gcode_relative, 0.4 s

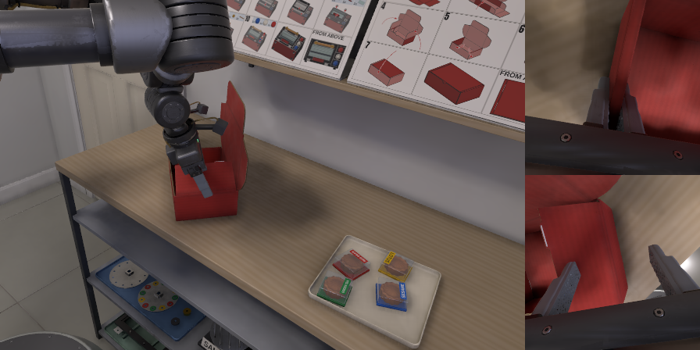R 535 -90 922, 37 5 -93, -21 -97 -14, 80. L 588 143 835, 35 -7 -94, -21 -98 -1, 9. Base. Camera 269 -829 1417, 42 74 -52, 89 -46 7

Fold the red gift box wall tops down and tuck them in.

T1 G91 G1 X2.9 Y12.9 Z-41.9 A-6.7 B1.5 C0.0 S80.0
T2 G91 G1 X0.0 Y0.0 Z0.0 A0.0 B0.0 C0.0 S0.2
